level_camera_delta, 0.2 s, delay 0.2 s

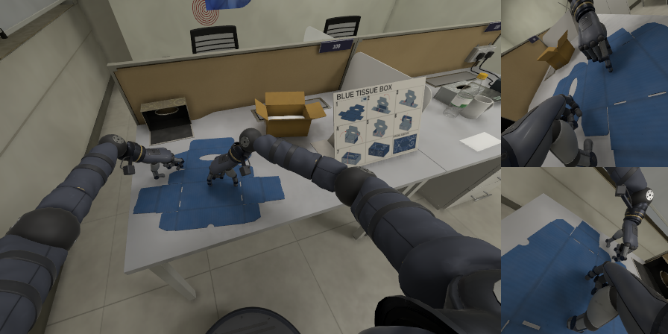R -102 591 453, 0 100 1, -100 0 -2, 53, tips 17 1 125, 14 94 126, 6 44 72, -10 41 65, -22 40 58. L -307 594 504, 8 100 4, -86 9 -51, 28, tips 16 -17 107, 16 -77 108, 6 -44 74, -10 -40 66, -21 -39 59. Base. Head -12 48. Camera 606, 0 74 67, 100 0 0

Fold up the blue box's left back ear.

R504514500500500499506t498496499i500501500m500500500r500500500l500500500 L506518502499500502501t500500500i500500500m500500500r500500500l500500500 B500500500 E499500
